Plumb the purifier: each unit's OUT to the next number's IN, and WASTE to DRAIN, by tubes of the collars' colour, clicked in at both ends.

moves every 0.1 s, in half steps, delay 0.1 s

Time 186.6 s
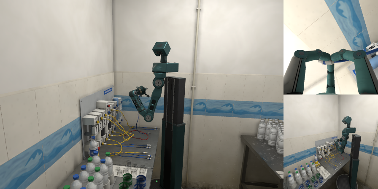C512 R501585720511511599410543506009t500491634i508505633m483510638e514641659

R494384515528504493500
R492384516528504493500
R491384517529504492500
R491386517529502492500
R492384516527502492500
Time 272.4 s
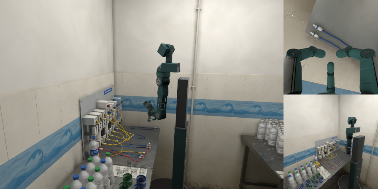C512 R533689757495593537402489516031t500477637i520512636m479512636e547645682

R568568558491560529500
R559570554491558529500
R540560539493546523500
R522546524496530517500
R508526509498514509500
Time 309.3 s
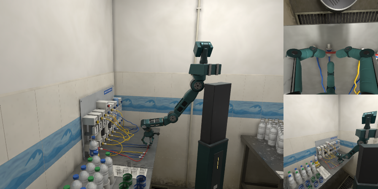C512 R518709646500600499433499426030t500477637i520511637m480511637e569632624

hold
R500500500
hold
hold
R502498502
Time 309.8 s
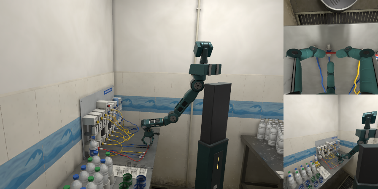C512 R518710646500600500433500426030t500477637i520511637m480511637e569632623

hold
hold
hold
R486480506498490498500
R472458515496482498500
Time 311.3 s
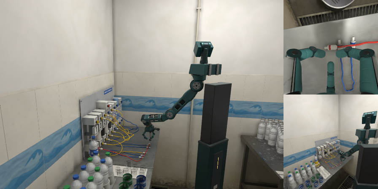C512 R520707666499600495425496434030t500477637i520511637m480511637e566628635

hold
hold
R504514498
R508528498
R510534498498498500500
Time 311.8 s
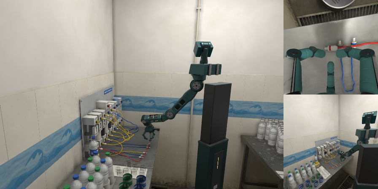C512 R521709666499600495425496434030t500477637i520511637m480511637e566628635

R508534500
R506534502
R504534502500498500500
R502524500
R500516498
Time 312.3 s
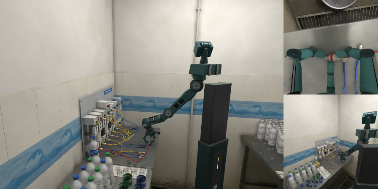C512 R523718667499600494426495433030t500477637i520511637m480511637e562624637

hold
R498502496
R496500492
R496500488
R496500486
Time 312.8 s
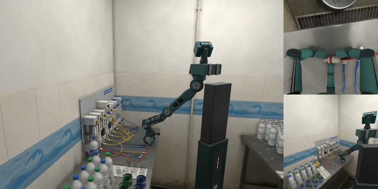C512 R522719665499600494426495433030t500477637i520511637m480511637e560623637

R496500488
hold
hold
hold
hold
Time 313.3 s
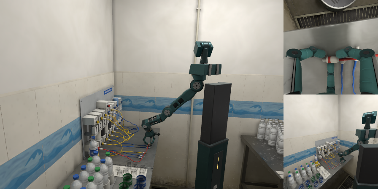C512 R521718663499600494426495433029t500477637i520511636m480511637e560623636

Ri501501501
Rt500503500i498499501m503498500
R500500498502502500500t500505500i496498500m505497500
R498500496t500505500
Rt500504500i496497500m505497500
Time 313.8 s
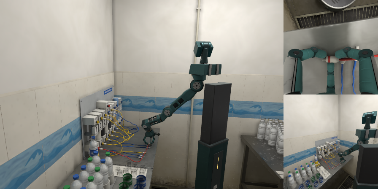C512 R521718663499600494425496434022t500481637i517510636m484510637e560623636

R498500496504500500500t500504500i501500500m500500499
R498502496t500505496i492495495m509495493
R498502494504502500500t500511491i484491487m517490485
Rt500515487i478488481m523487479
R498500496502502498500t500514490i480489484m522487481
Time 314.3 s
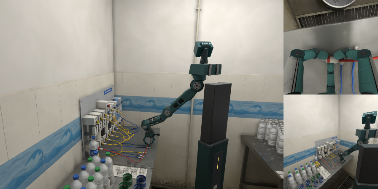C512 R521719662499600497425497434015t500485634i512507633m484509635e560623635

Rt500512492i484491488
Rt500510494i486493490m521488485
Rt500506496i491495494m517490489
hold
Ri490495493m518489487
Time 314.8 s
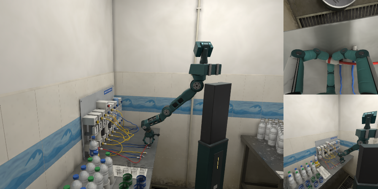C512 R521718662500600498425498434015t500486634i512507634m484509636e558622635

Ri490495493
hold
Ri490496493m518489486
Ri490496493m518489486
R500500504i490496493m518489486
R503496522i490496493m518489486
R507494544i490496493m518489486
R509498552i490496493m518489486e481468536
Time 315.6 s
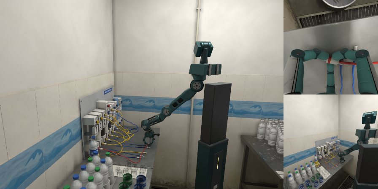C512 R521718665500600497425498434015t500486634i512507634m484509636e558621637

R507500540i490497493m518489486e473460533
R506500520i490497493m518489485e482474518
Ri489497493m518489485e496490506
Ri489497493m518488485
Ri489497493m518488485
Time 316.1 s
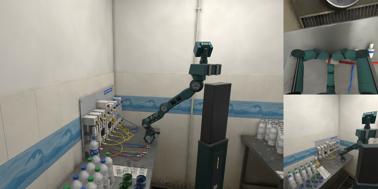C512 R523718671500600497425498434015t500486634i512507634m484509636e554615642

Ri489497493m518488485
Ri489497494m518488485
Ri490498494m519488485
Ri490498493m519488484
Rt500503498i494499497m510493493e506504498
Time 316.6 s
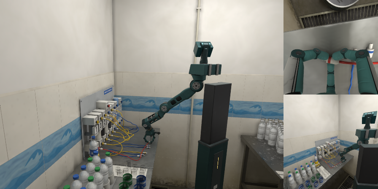C512 R523718671500600497425498434015t500485634i512507634m484509636e554615642

Rt500501500i499500500m501500500e514514494
Rt500499500i501500500m499500500
R500500500t500498500i501501500
Rt500497500i502501500m500500499
Rt500497500i502501500m499501499
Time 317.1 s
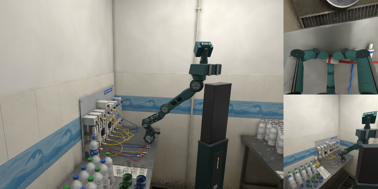C512 R523718671500600498425498434019t500484634i513508635m482511637e555617641

Rt500495500i506503500m497502499
Rt500495501i506504501
Rm499501500
Rt500498501
Rt500499501i501500501
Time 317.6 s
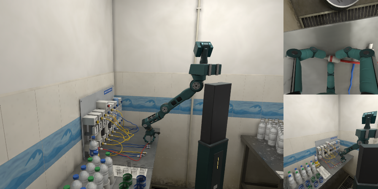C512 R522718671500600498425498434030t500477636i520512636m479512636e555617641

R498498500
hold
R496496500
R496496500e510508496
R498492502e520522492
R502488500e534536487
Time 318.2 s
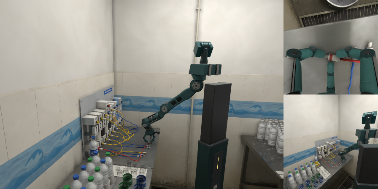C512 R522717671500600498425498434031t500477636i520512636m479512636e557619641

R504478500e544542483
R504472496506498500500e541542477
R496468496516498498500e525526471
R488466494524498497500
R482466494528498495500
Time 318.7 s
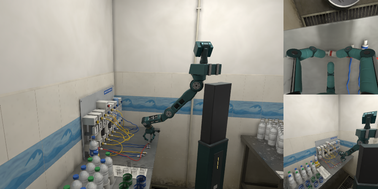C512 R521711671500600505425503434031t500477636i520512636m479512636e564627635

R486476494522498497500
R492488498512498498500
hold
hold
hold
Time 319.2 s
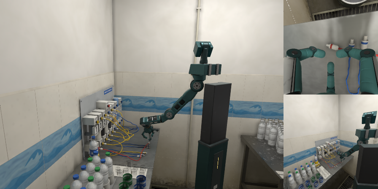C512 R519706671503598518426514434031t500477636i520512636m479512636e563627632

hold
hold
R500502498
hold
hold
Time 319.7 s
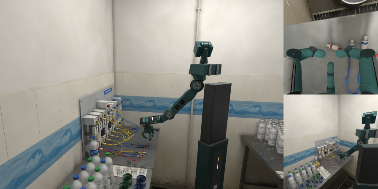C512 R519707671503598517426514434031t500477636i520512636m479512636e563627632

hold
R502476512500504498500
R509452528498510496500
R527434547496518494500
R551434557494524494500
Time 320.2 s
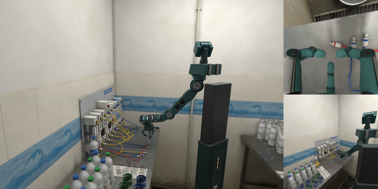C512 R522699675506599516422515439031t500477636i520512636m479512636e565627634

R579454560492528496500
R599484556492530498500
R609510548492530500500
R609520544494528502500
R611520541494526502500
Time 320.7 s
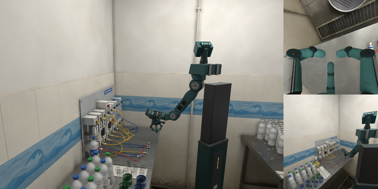C512 R546695689509599507409511459031t500477636i520512636m479512636e579634640

R613516539494526502500
R613510537494526504500
R615506533494526504500
R617504527494528502500
R618504521494530502500
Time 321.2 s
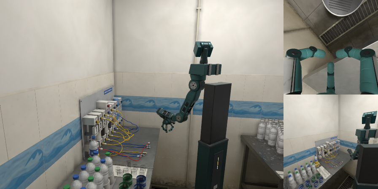C512 R576697697506600499402506481031t500477636i520512636m479512636e595639642

R618504517496530502500
R620502515498530502500
R620496515498532502500
R614488517498532502500
R592486516498524502500
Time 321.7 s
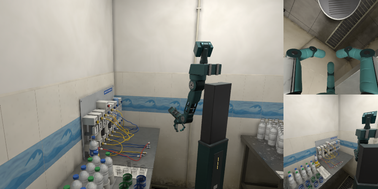C512 R606697700502600494400502509031t500477636i520512636m479512636e606641642

R562486513498516502500
R532492509
R510496504
hold
hold
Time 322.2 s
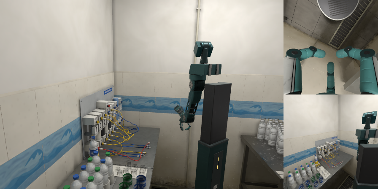C512 R615695702500600493401501516031t500477636i520512636m479512636e609640644

hold
hold
hold
R498500502
hold
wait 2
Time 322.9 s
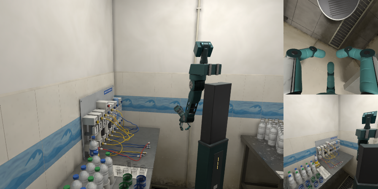C512 R614695702501600493401502516031t500477636i520512636m479512636e609640644

hold
B501500505
B502500513
B504500524
B506500534
B508500543
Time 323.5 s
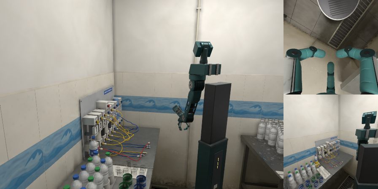C512 R608695703501600493401501510031t500477636i520512636m479512636e605640645

R498500500 B509500552
R498500500 B510501559
B511501566
B512501571
B513501576
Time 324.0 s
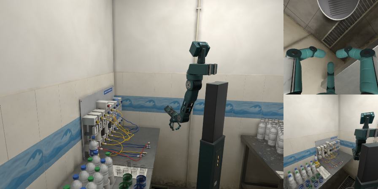C512 R583695701502600493401501489031t500477636i520512636m479512636e593640643

R493500496 B514501581
R491500495 B515501584
B515501586
B515501586
B514501586
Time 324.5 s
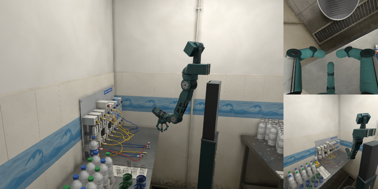C512 R549695689504600495408502460031t500477636i520512636m479512636e576640637

B514501584
B514501581
B513501576
B513501572
B511501565
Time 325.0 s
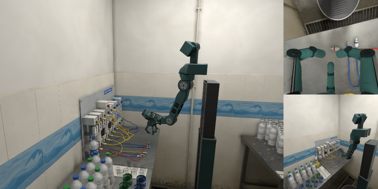C512 R523694669505600496423502436031t500477636i520512636m479512636e563640628

B510501558
B508501550
R502500499 B507501541
B506500532
B504500522
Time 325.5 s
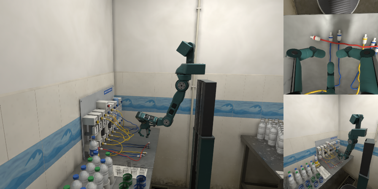C512 R510695656506600497435501424031t500477636i520512636m479512636e557641620

B502500513
hold
R500502504
hold
hold
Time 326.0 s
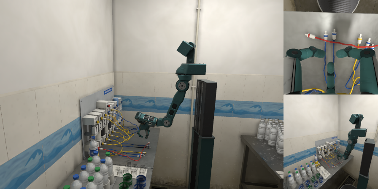C512 R509695653506600497437501422031t500477636i520512636m479512636e556640619

hold
hold
hold
hold
hold
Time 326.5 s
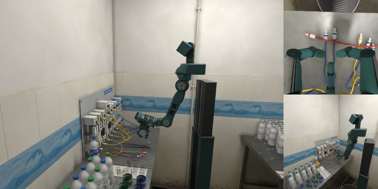C512 R509695653506600497437502422031t500477636i520512636m479512636e556640619

hold
R504494520498506501500
R510490544496512502500
R517492573495520503500
R522506586495528503500
